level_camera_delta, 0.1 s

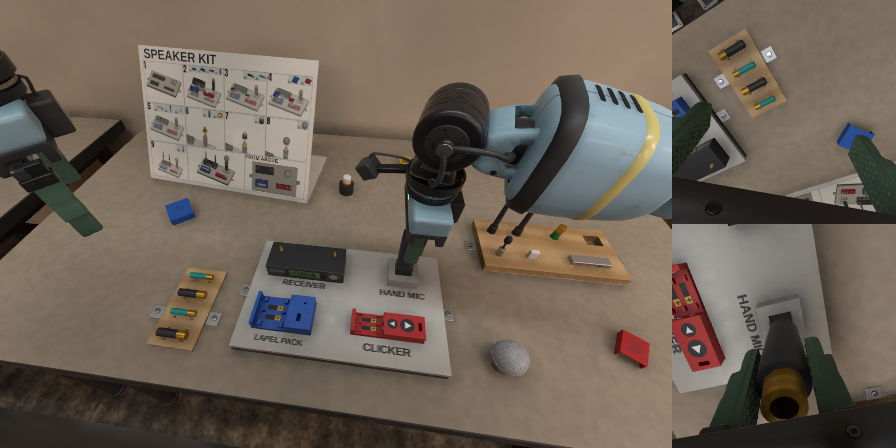R 121 367 279, 0 100 1, 13 -1 99, 34. L -319 241 257, 0 100 -1, -66 1 75, 110. Base. Camera 481, 0 75 66, 100 0 0

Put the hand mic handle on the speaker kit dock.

R500512500500500500466 B500500500
